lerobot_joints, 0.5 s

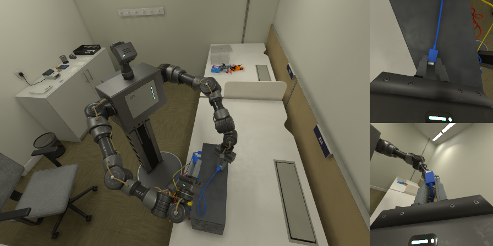R joints 69 24 -69 47 8 89 -129, 652 -130 475, -27 89 38, 79 -2 62, 20. L joints 96 3 -127 53 -43 36 -116, 669 55 216, 0 -34 -94, -100 1 0, 20. Torso joints 806. Base. Camera 924 -430 1127, -51 49 -71, 75 66 -9
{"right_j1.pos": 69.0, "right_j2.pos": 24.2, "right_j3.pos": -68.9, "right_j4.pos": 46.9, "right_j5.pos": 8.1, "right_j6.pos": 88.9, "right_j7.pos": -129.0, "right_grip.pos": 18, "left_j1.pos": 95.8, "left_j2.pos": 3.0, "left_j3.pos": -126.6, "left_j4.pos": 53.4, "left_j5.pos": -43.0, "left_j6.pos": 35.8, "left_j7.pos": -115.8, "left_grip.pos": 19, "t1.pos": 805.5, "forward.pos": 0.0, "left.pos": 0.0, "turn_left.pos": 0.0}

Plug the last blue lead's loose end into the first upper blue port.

{"right_j1.pos": 69.0, "right_j2.pos": 24.3, "right_j3.pos": -68.9, "right_j4.pos": 47.3, "right_j5.pos": 8.1, "right_j6.pos": 88.7, "right_j7.pos": -129.0, "right_grip.pos": 0, "left_j1.pos": 99.5, "left_j2.pos": 4.2, "left_j3.pos": -125.2, "left_j4.pos": 56.3, "left_j5.pos": -44.9, "left_j6.pos": 36.9, "left_j7.pos": -114.5, "left_grip.pos": 0, "t1.pos": 805.6, "forward.pos": 0.0, "left.pos": 0.0, "turn_left.pos": 0.0}
